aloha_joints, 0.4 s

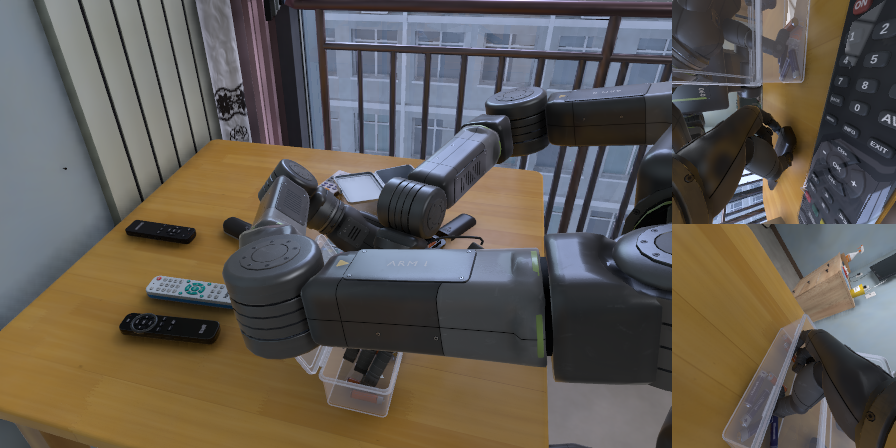R joints 85 -3 -92 91 78 -50 -30, 354 229 5, 23 13 -96, -48 88 0, 31, tips 16 15 108, 16 78 109, 6 43 75, -10 40 66, -21 39 59. L joints 88 28 -93 74 134 -90 -158, 453 54 11, -7 -65 -76, 99 -11 0, 13, tips 13 -33 122, 14 -77 123, 6 -45 63, -10 -43 56, -22 -42 51. Torso joints 173. Base. Camera 51 588 573, 57 -58 -58, -74 -67 -5
[1.541, 0.490, -1.621, 1.295, 2.336, -1.568, -2.766, 0.14, 0.013, -0.033, 0.122, 0.014, -0.077, 0.123, 0.006, -0.045, 0.063, -0.010, -0.043, 0.056, -0.022, -0.042, 0.051, 1.483, -0.053, -1.603, 1.594, 1.367, -0.865, -0.529, 0.32, 0.016, 0.015, 0.108, 0.016, 0.078, 0.109, 0.006, 0.043, 0.075, -0.010, 0.040, 0.066, -0.021, 0.039, 0.059, 0.173, 0.000, 0.000, 0.000]

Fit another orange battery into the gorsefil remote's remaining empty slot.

[1.536, 0.489, -1.626, 1.297, 2.327, -1.561, -2.768, 0.00, 0.021, -0.072, 0.100, 0.026, -0.020, 0.094, 0.006, -0.045, 0.063, -0.010, -0.042, 0.056, -0.022, -0.042, 0.051, 1.477, -0.066, -1.609, 1.581, 1.357, -0.862, -0.527, 0.25, 0.016, 0.021, 0.106, 0.016, 0.073, 0.107, 0.006, 0.043, 0.073, -0.010, 0.040, 0.064, -0.021, 0.039, 0.058, 0.173, 0.000, 0.000, 0.000]
